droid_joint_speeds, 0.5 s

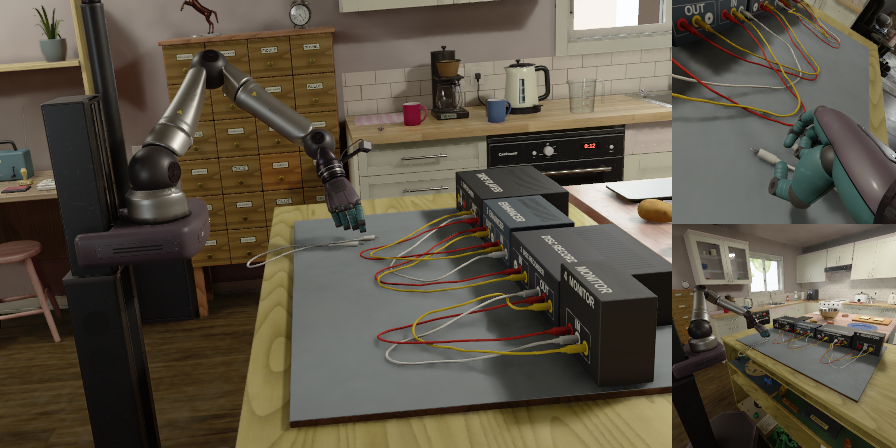R joints -65 56 -65 112 18 31 91, 518 13 37, 25 3 -97, 12 -99 0, 10, tips 18 29 106, 18 65 108, 7 44 74, -10 40 66, -22 39 60. Torso joints 707. Base. Camera 419 -1658 547, 2 96 -28, 100 -5 -8

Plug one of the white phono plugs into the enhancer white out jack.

[0.06, 0.09, 0.09, -0.05, 0.05, -0.05, 0.03, 1.00, 0.000, 0.002, 0.000, 0.002, -0.012, 0.000, 0.000, 0.000, 0.000, 0.000, 0.000, 0.000, 0.000, 0.000, 0.000, 0.000, 0.000, 0.000, 0.000]
